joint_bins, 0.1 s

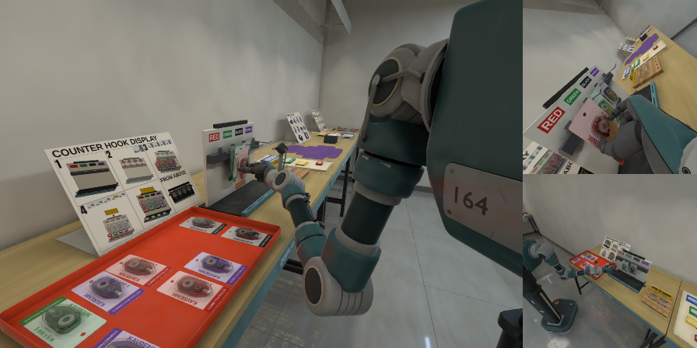R joints 11 2 86 106 29 -29 50, 232 -707 166, 82 -57 -7, -57 -82 -1, 23, tips 14 23 124, 15 76 126, 6 45 63, -10 43 56, -22 42 51. Torso joints 714. Base. Camera 327 156 400, -16 -94 -28, -99 17 2

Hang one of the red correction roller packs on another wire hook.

129 128 127 127 127 129 128 21 128 128 128 128 128 128 128 128 128 128 128 128 128 128 128 128 128 128 128
